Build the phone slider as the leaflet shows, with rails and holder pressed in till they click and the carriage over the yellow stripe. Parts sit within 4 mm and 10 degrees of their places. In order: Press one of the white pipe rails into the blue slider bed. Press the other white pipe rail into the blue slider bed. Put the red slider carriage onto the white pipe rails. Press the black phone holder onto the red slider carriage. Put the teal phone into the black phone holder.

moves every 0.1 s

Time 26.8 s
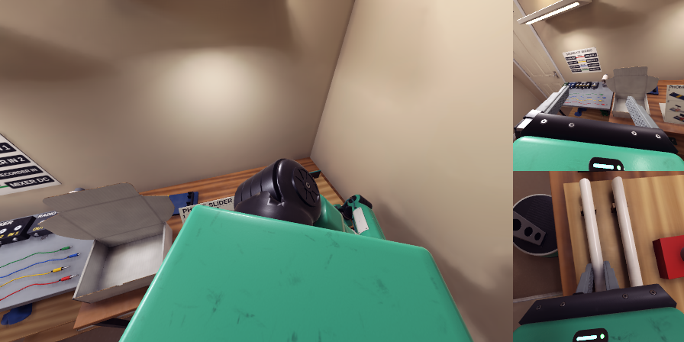C545 R584705352453588500470484594021e579624271 L380549201442528577580539546110e420609104 E422545

R499479500
R498475500500500500500
R497480500
R497487500
R498494501
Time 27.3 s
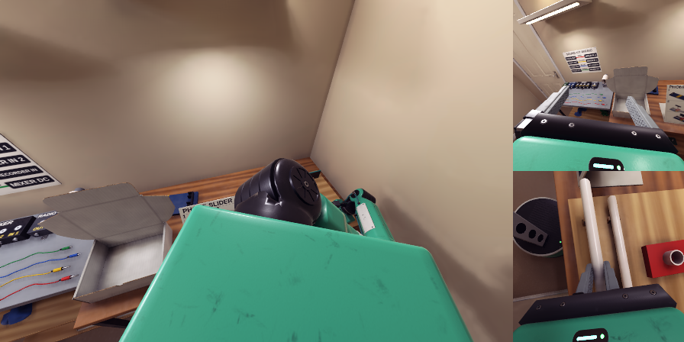C545 R583695352453588500470484594021e581620268 L380549201442528577580539546110e420609104 E422545

hold
hold
R500500500
Re496504499
Re492509500
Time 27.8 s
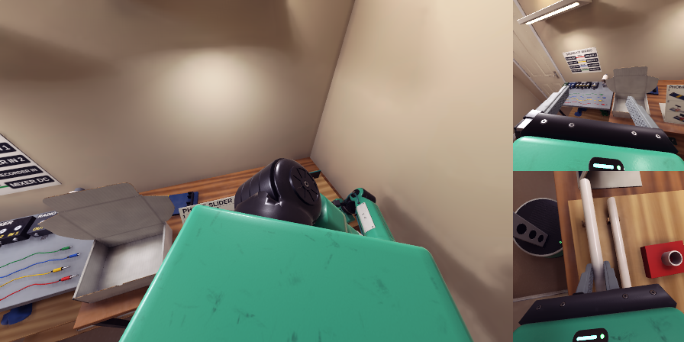C545 R583695352453588500470484594021e581621268 L380549201442528577580539546110e420609104 E422545

Re489513500
R500499501e487514501
R499493505e492509503
R499485511e500501506
R497477521e506497513
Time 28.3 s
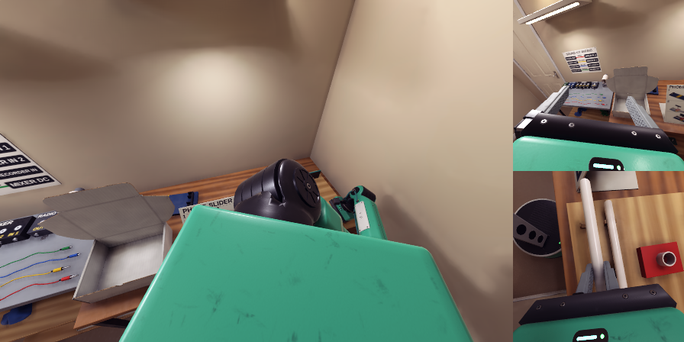C545 R582691355453588500470484594021e577626269 L380549201442528577580539546110e420609104 E422545

R494470531e510495522
R492467538e510494528
R490466541e509494531
R487466540e508494532
R485466539e507494533
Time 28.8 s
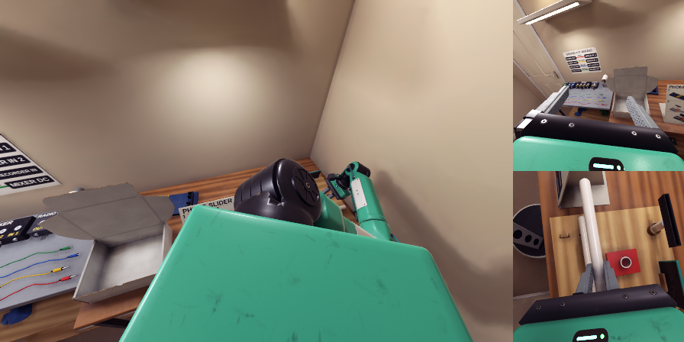C545 R577674375453588500470484594021e581622284 L380549201442528577580539546110e420609104 E422545

R484466539e508490534
R482467539500501500500e508486534
R480468538
R478468536
R476468535
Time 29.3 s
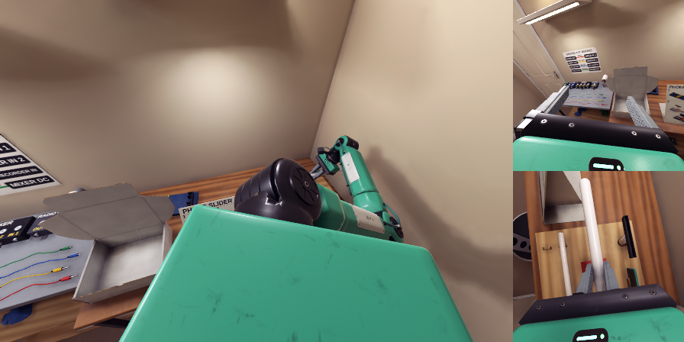C545 R566656396453588500471485595021e585616304 L380549201442528577580539546110e420609103 E422545

R474467534501501500500e496493535
R471468532e494494535
R469469530500501500500e493492535
R466470529e492491534
R464471527e490492533
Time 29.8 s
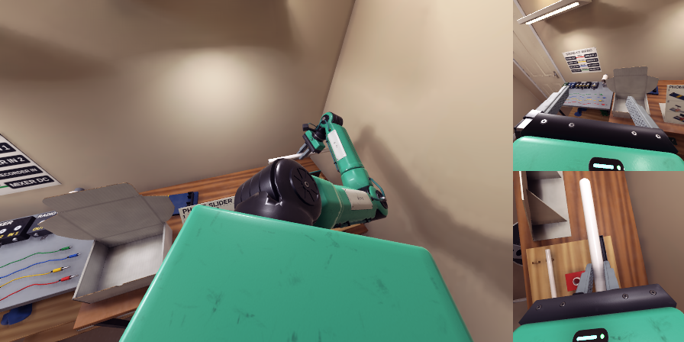C545 R549638414454589501473485595021e581611323 L380549201442528577580539546110e420609103 E422545

R461472523500501501500e488493531
R459473521e487493530
R457475518501501500500e486493529
R455477515e485494527
R453479512500501500500e483494526
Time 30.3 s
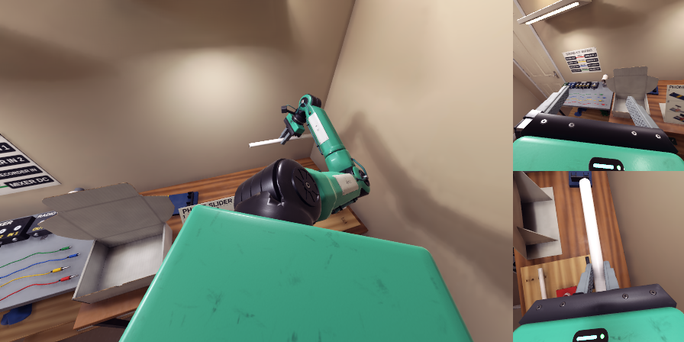C545 R525624426453588502474484595021e574607340 L380549201442528577580539546110e420609103 E422545

R452481509e482495525
R450484506
R449486503501501501500
R448488500
R449491497500501500500
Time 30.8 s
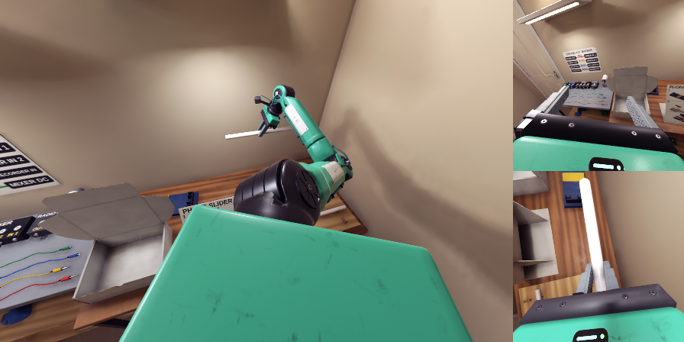C545 R497617429453588503476484596021e564604352 L380549201442528577580539546110e420609103 E422545

R448494495
R448497493500501501500
R448499491
R449501489500501500500
R450503488
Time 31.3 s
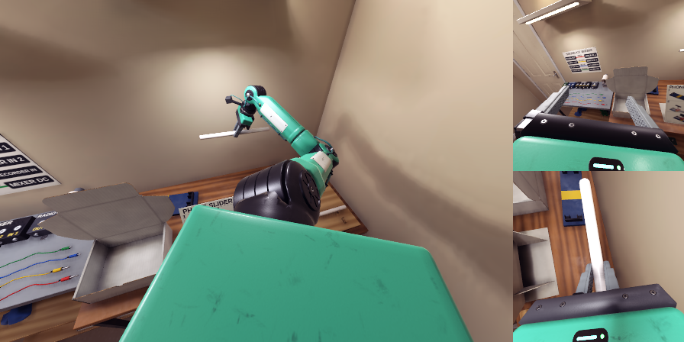C545 R467616426454589504478485596021e554601362 L380549201442528577580539546110e420609103 E422545

R450506487500501501500
R450508485
R450509484
R451511484501501501500
R453514484e474494514
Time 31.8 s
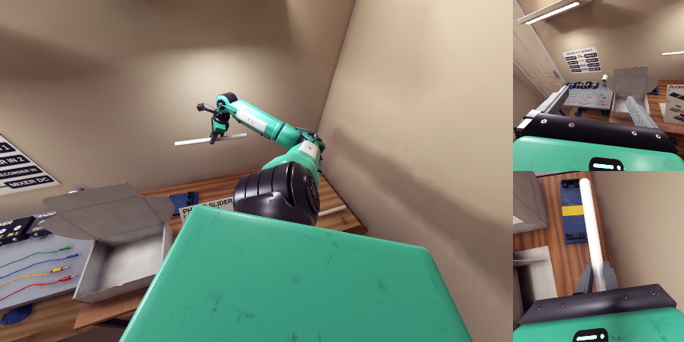C545 R439622418454588505479484597021e543595371 L380549201442528577580539546110e421609103 E422545

R453516483500501500500e472493514
R453517482
R456518483
R459519484500501501500
R462519484e469492510
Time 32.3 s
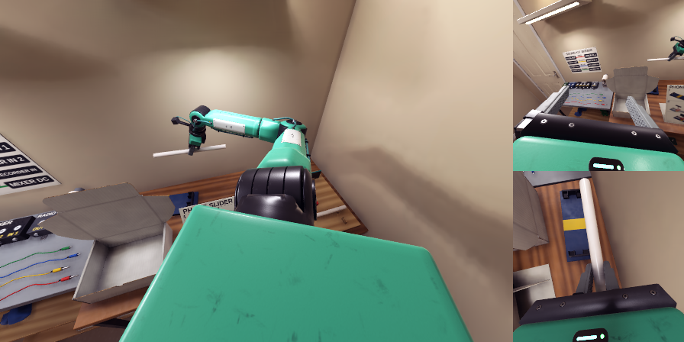C545 R413632409454589505481484597021e528586380 L380549201442528577580539546110e421609103 E422545

R465519486e468512502
R465520486e466523497
R463524484500501501500e463531493
R460528483
R459531483
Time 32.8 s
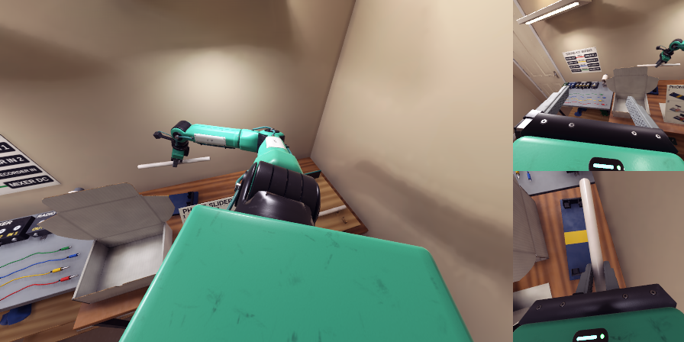C545 R392645402454588505482485597021e509598378 L381549201442528577580539546110e420608103 E422545

R460532483
R462535483
R464537484501501501500
R467539486
R470541488
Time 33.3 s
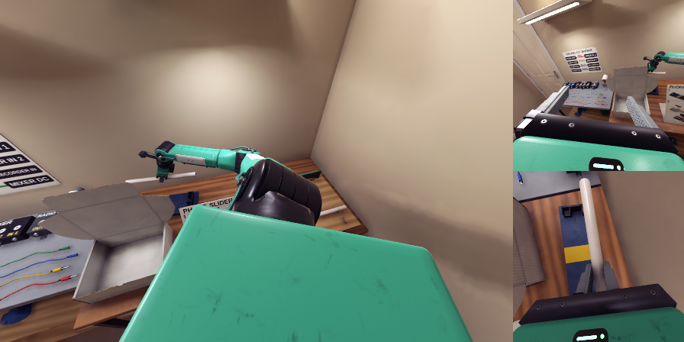C545 R372666394453588506483485597021e488613367 L381549201442528577580539546110e421608103 E422545

R473544490
R476545491
R483542493
R490535495
R495525496
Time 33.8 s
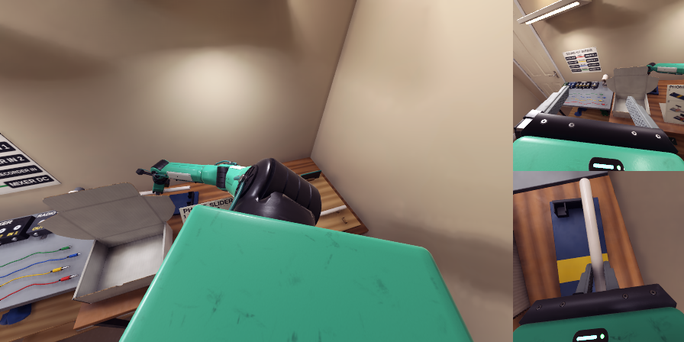C545 R360689391453588506483484597021e472620356 L381549201442528577580539546110e421608103 E422545

R499517497
R500511499
R500508498
hold
hold
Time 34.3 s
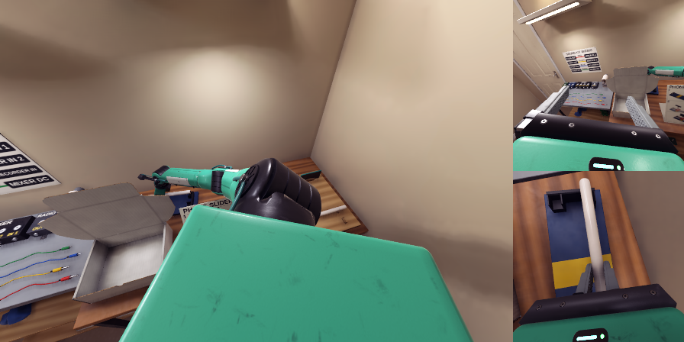C545 R359696390453588506483484597021e468621353 L381549201442528577580539546110e421608103 E422545

hold
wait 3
R502498499
hold
hold
hold
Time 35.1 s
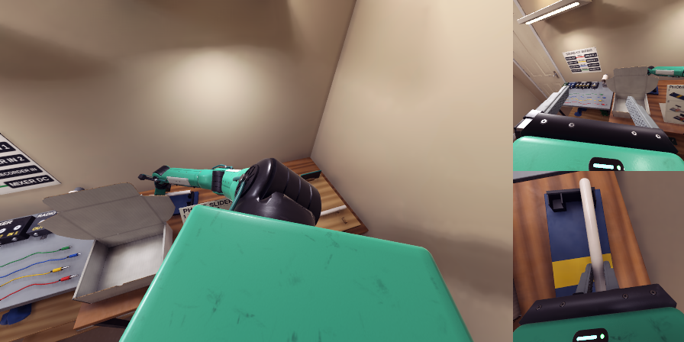C545 R359696390453588506483484597021e469621353 L381549201443528577580539546110e421608103 E422545

R500501502
R500505504
R500508502
R501509500
R501508499
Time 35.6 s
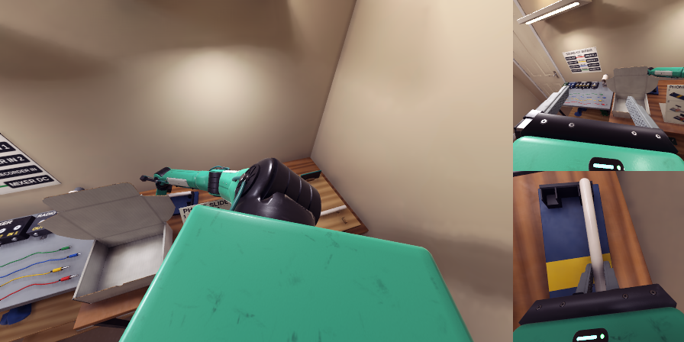C545 R359700392453588506483484597021e466621351 L381549201442528577580539546110e421608103 E422545

R501508500
R501507500
R501505499
R501505499500500499500
R501507500
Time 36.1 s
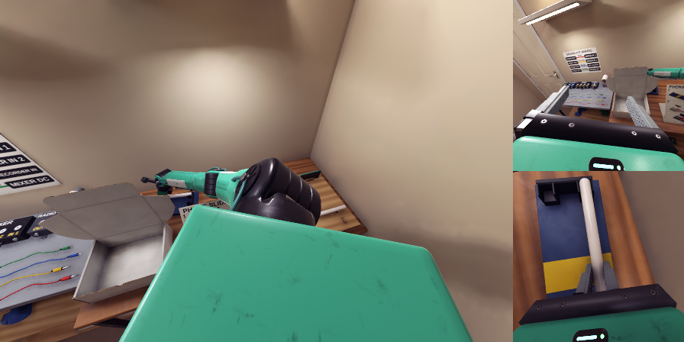C545 R358702392453588506483484597021e462621350 L381549201442527577580539546110e420609104 E422545

R500508500
R501507500
R501503500
R502499500
R502497500500500500500
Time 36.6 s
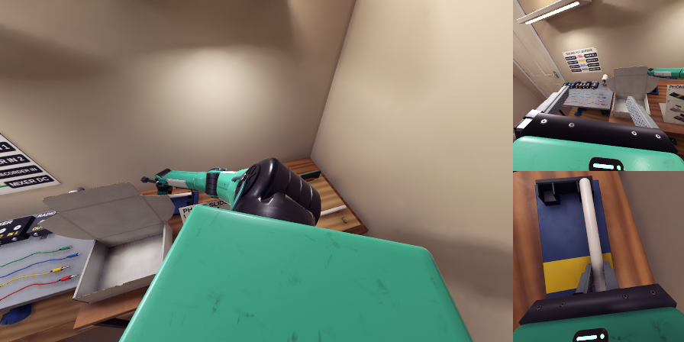C545 R359702392453588506483485597021e464621350 L380549201443528577580539546110e421609103 E422545

R502495499
hold
R501494499
hold
hold
R502496499
